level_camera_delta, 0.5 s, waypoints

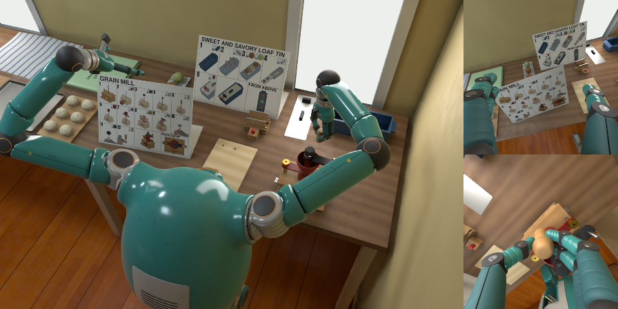R 268 1096 979, 1 100 -5, 44 -5 -90, 12, tips 0 -15 144, 12 15 146, -12 14 146. L -389 826 1076, 35 61 71, 81 18 -56, 126, tips 0 75 145, 12 -74 147, -12 -74 147. Base. Camera 1338, -3 77 63, 100 4 0

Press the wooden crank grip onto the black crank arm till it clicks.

R536464406497551495488t500520490i500484493m500483493 L500499500500500500500 B500500500
